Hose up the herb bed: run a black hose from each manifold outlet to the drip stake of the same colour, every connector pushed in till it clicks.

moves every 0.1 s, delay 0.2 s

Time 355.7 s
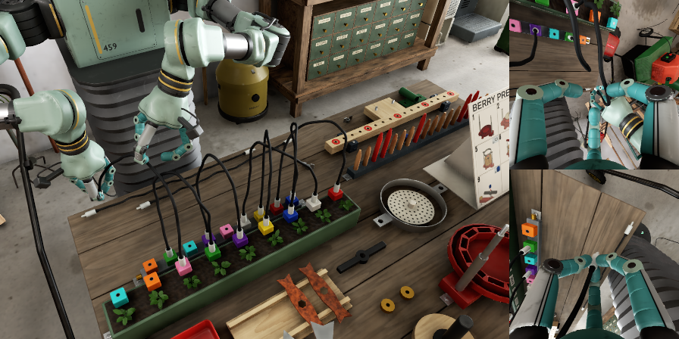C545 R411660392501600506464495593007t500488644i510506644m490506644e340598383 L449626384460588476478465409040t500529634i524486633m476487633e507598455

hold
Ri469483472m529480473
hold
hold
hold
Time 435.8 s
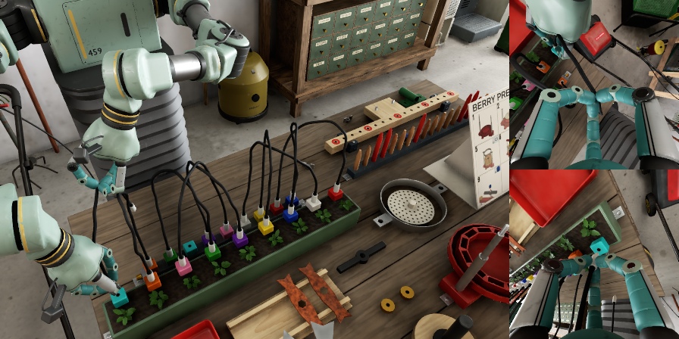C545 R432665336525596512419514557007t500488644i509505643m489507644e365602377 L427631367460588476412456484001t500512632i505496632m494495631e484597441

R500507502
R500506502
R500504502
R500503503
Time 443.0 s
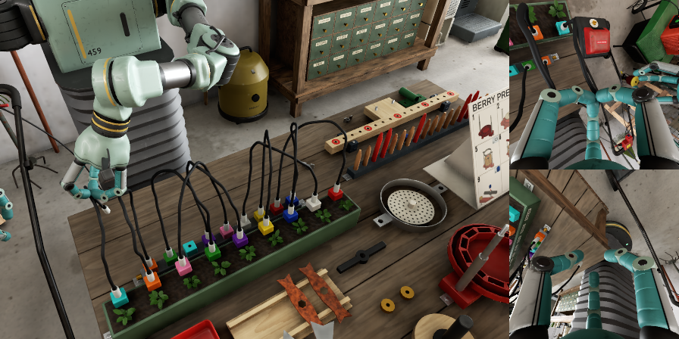C545 R375648359518596523428497569037t500473647i523513646m477513646e307591387 L423632364459588476446456428001t500512632i505496632m494495631e478601439

R485512541 L495497499509480506500
R491507526 L496497499507483505500
R496503513501501501500 L498498500505488503500
hold
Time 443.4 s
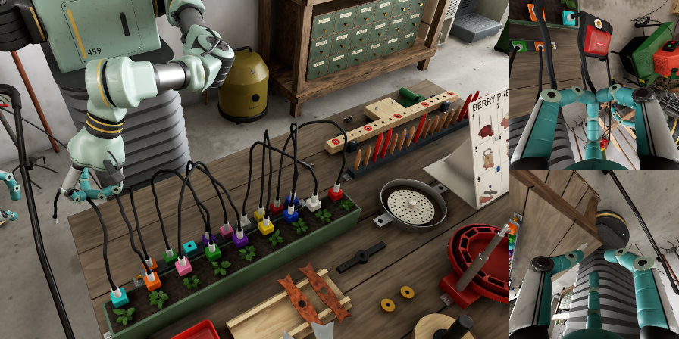C545 R368654376516595528432490573037t500473647i523513646m477513646e297594393 L421632363460588477467462413001t500512632i505496632m494495631e475601438

L500499501501497501500
hold
hold
hold
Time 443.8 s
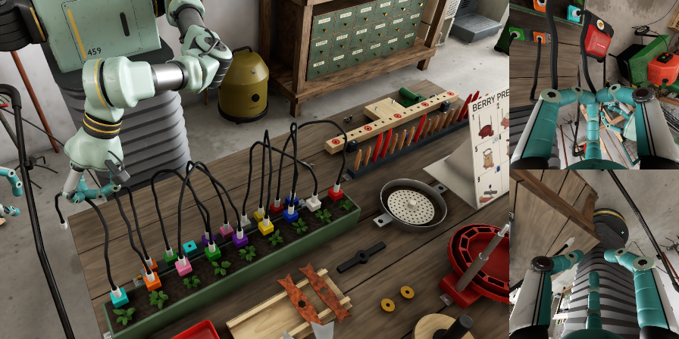C545 R367655379515595529433489573037t500473647i523513646m477513646e295594394 L420632363460588476478465409001t500512632i505496632m494494631e475601437

hold
hold
R501499501 L500498503
R501499500
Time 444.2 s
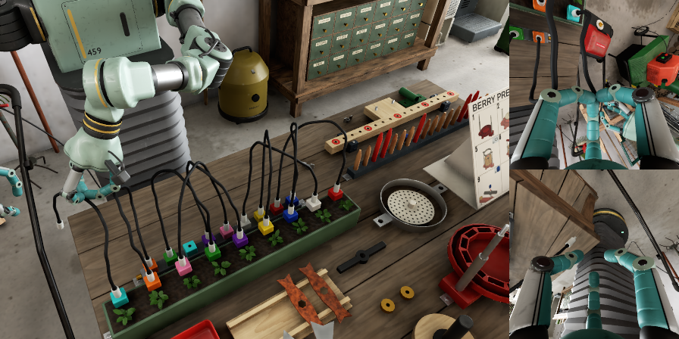C545 R367655379515594529433488573037t500473647i523513646m477513646e295594394 L420632363459588476478465409001t500512632i505496632m494494631e475601437

hold
hold
hold
hold
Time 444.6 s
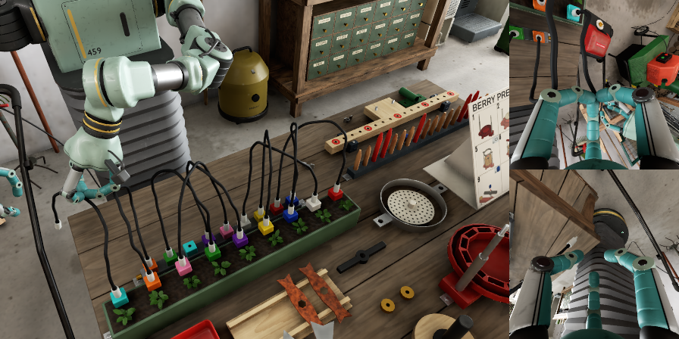C545 R367655379515594529433489573037t500473647i523513646m477513646e295594394 L420632363459588476478465409001t500512632i505496632m494494631e475601437

hold
hold
hold
R503499503499503500500
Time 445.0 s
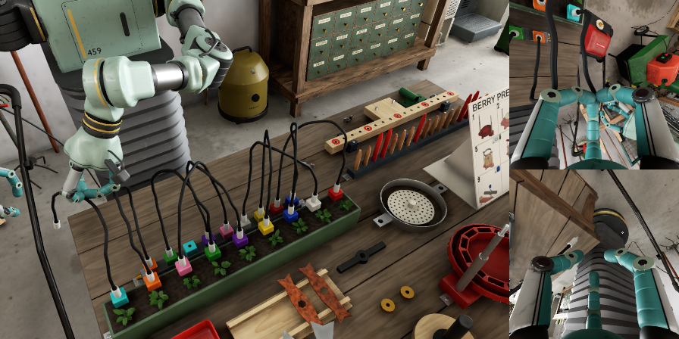C545 R367655379515594529433488573037t500473647i523513646m477513646e295594394 L420632363459588476478465409001t500512632i505496632m494494631e475601437

R506500504497507501500
R511502505495513501500
R515503506493518502500
R517504506492522503500
R518503507491523503500
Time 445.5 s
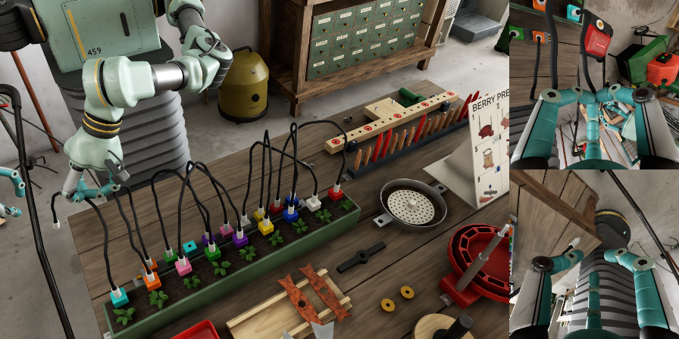C545 R369656379517595525439490579037t500473647i523513646m477513646e295595394 L420632363459588476478465409001t500512632i505496632m494494631e475601437

R518504507491524503500
R519504507490523503500
R519504508490524503500e512501491
R520504507491523503500
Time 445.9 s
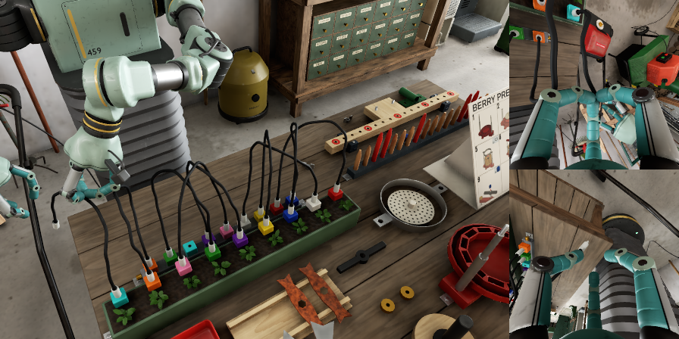C545 R374657380518597513457496590037t500473647i523513646m477513646e296596394 L420632363459588476478465409001t500512632i505496632m494494631e475601437

R518508506492521502500
R518512504493518502500
R514516503
R511517501497507501500
